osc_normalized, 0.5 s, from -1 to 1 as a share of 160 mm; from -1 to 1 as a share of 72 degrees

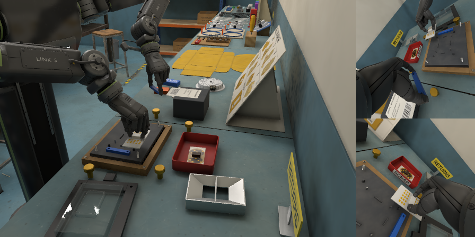R 527 -104 91, 0 0 -100, 96 27 0, 11, tips 13 23 104, 13 54 105, 6 38 52, -9 35 47, -18 35 43. L 435 129 117, 0 0 -100, -86 51 0, 43, tips 12 -1 104, 12 -76 105, 6 -38 53, -8 -36 47, -18 -35 43. Base. Camera 929 -600 473, -43 77 -47, 87 49 -1

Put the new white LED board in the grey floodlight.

[-0.299, 0.220, -0.122, -0.001, 0.000, -0.010, 1.00, 0.000, 0.000, 0.000, 0.000, 0.000, 0.000, 0.000, 0.000, 0.000, 0.000, 0.000, 0.000, 0.000, 0.000, 0.000, 0.000, 0.000, 0.000, 0.000, 0.000, 0.000, 0.30, 0.000, 0.000, 0.000, 0.000, 0.000, 0.000, 0.000, 0.000, 0.000, 0.000, 0.000, 0.000, 0.000, 0.000, 0.000, 0.000, 0.000, 0.000]
